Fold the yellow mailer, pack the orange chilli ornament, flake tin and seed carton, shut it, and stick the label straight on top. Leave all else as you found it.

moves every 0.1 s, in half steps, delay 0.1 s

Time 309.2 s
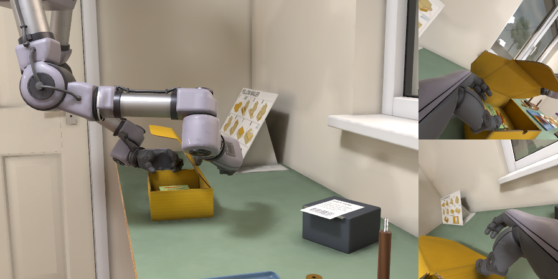C509 R501561539465553577591500541054t515511624i524580626m505580625r489540566l473538560e419514499 L467576589521524405403517483044t519483625i523424625m505424625r489460566l473463560e379512635

R493504465
R496502489t499497500 Lm500497501
hold
hold
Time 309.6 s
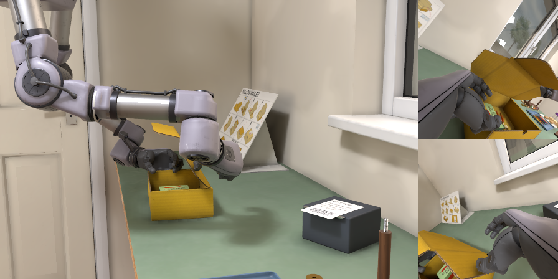C509 R500562532465553577591500541052t514513625i524580626m505580625r489540566l473538560e419512493 L467576589521524405403517483044t519483625i523424625m505424625r489460566l473463560e379512635

R493470465496482486500t500501500i500497500m500497500
R486442431493466474500t500505500i499493500m500494500
R466438420493460469500t501508500i499490500m500491500
R436456436494460471500t501511500i499489500m500489500 Lm500498500
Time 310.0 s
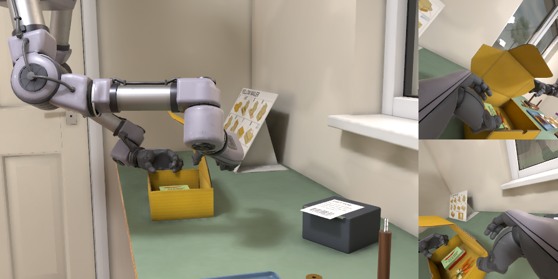C509 R498555523461560570583491554045t515516624i523576626m505576625r489540566l473538560e420511487 L467576589521524405403517483044t519483625i523424625m505424626r489460566l473463560e379512635

R407472451495462473500t500511500i499493500m500490500
R399484460495464473500t500503500i499494500m500495500
R410508479494466475500t500503500m500497500
R440532501495468477500t500502499i500496499
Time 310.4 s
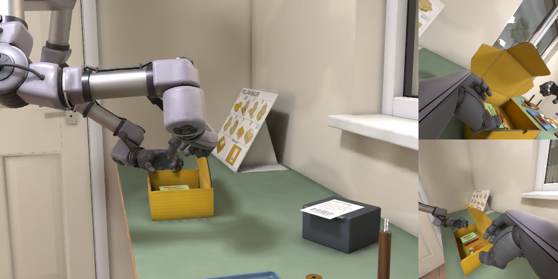C509 R480550513458571556563479575025t515526625i522566626m505566625r489540566l473538560e410507473 L467576589521524405403517483044t519483624i523424625m505424625r489460566l473463560e379512635

R478562530497470479500t501509498i500495498m500495498r500500499l500500498
R502578550497474483500t500502500i500500499m500499500r500499500l500500499
R510554564497484490500t500502500i500499500m500498500
R503516563t500505499i500498500m500497500r500500498l500500499
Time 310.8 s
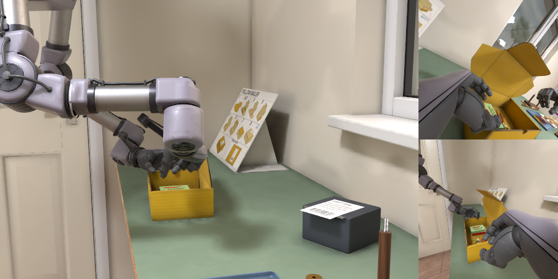C509 R477563519458578546545474586017t515531624i522563624m505563625r489540565l473538559e410511482 L467576589521524405403517483044t519483624i523424625m505424625r489460566l473463560e379512635

R499496561t500499500i500502500m500501500r500500501l500500501
R499494564i500502501r500500501
R502494562500500500500i500503501
R505490555
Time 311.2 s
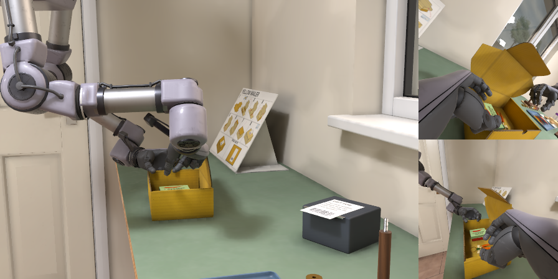C509 R477563533458579545544474586019t515530624i522564625m505564625r489540566l473538559e411514495 L467576589521524405403517483044t519483624i523424625m505424625r489460566l473463560e379512635

R519482540
R535474523
R546470510 Lm500499501
R548468506 Lt482508499
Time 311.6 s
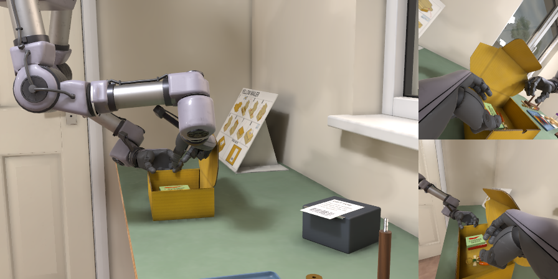C509 R482559540458579545544474586020t515529624i522565626m505564625r489540566l473538559e414515503 L467576589521524405403517483044t519483624i523424625m505423625r489460566l473463560e379512635

R550472505
R554476507 Lt482508498
R554484507 Lm500499500
R555490506
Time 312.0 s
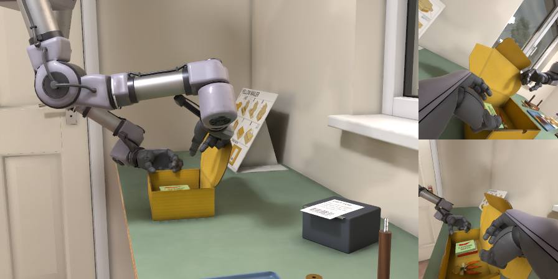C509 R493553542458579545544474586020t515529624i522565626m505564625r489540566l473538559e424513505 L467576589521524405403517483044t519483625i523424625m505424626r489460566l473463560e379512635

R555496506
R551500507
R533502504
R511502498
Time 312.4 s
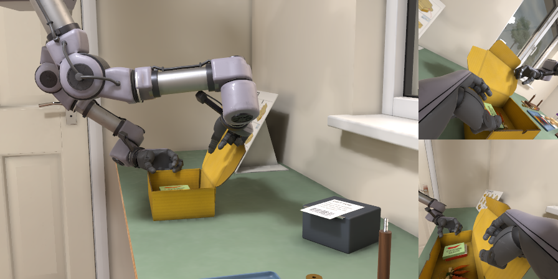C509 R504552543458579545543474586020t515529624i522565626m505564625r489540566l473538559e436509507 L467576589521524405403517482044t519483624i523424625m505424625r489460566l473463560e379512635

R476506491
R452508482
R437510477
R434516472
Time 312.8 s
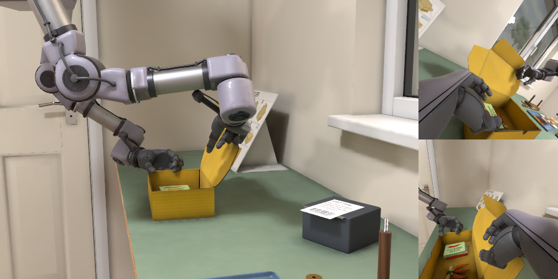C509 R501551541460580545543473586020t515529624i522565626m505564625r489540566l473538559e434510506 L467576589521524405403517482045t519484624i523424625m505425625r489460566l473463560e379512635

R442520458
R454524444l500499501 Lt482506499
R468526428 Lt482505499m500497501
R479524422
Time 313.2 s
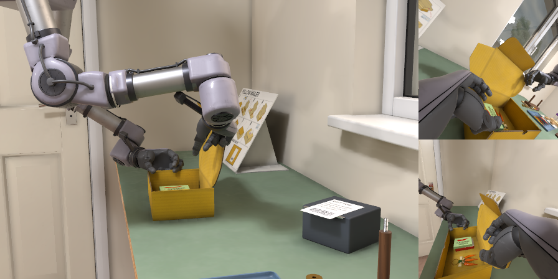C509 R493552533462581544542473587020t515529624i522565626m505564625r489540566l473538560e425512498 L467576589521524405403517483045t519484625i523424625m505425625r489460566l473463560e379512635

R488516418l500499499 Lm500497500
R499504426l500500499
R498502450
hold
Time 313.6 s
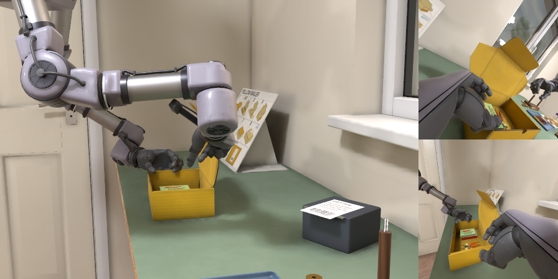C509 R491555517459579545543474586020t515529624i522565626m505564625r489540566l473537560e425509486 L467576589521524405403517483044t519483625i523424625m505423625r489460566l473463560e379512635

Lt482507498
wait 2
Lm500499501
hold
R497500499 Lt482507498
hold
R497502499 Lm500499500
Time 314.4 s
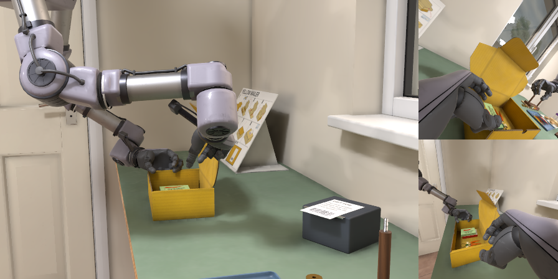C509 R491555516458579545543474586020t515529624i522565626m505564625r489540566l473537559e425509484 L467576589521524405403517483044t519483625i523424625m505423626r489460566l473463560e379512635

hold
hold
R521496488503518512500t500496501i500504500m500504501 Lt482507497m500499500
R542496481507536526500t500492501i501508500m500508501
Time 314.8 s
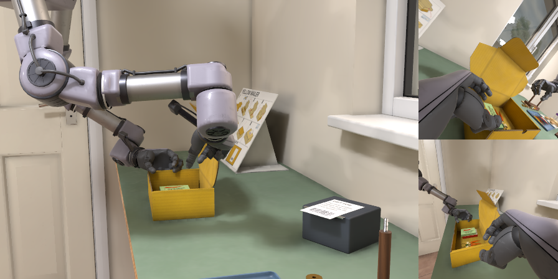C509 R491555516458579545544474586020t515529624i522565626m505564625r489540566l473537559e425509484 L467576589521524405403517483044t519483625i523424625m505423625r489460566l473463560e379512635

R562506491508544533500t500489500i501510500m500511500
R569520510508544533500t500490500i501509500m500509500 Lm500499500
R577534523508544533500 Lt482508499
R578540532507544531500t500497500
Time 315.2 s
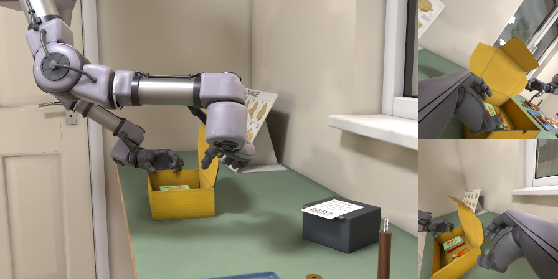C509 R504557517458565563573483566043t515518624i523575626m505576626r489540566l473537559e432506484 L467576589521524405403517482044t519483624i523424625m505424625r489460566l473463560e379512635

R572536545505544532500
R559530560504542530500
R525518564502528520500 Lm500499501
R490508560
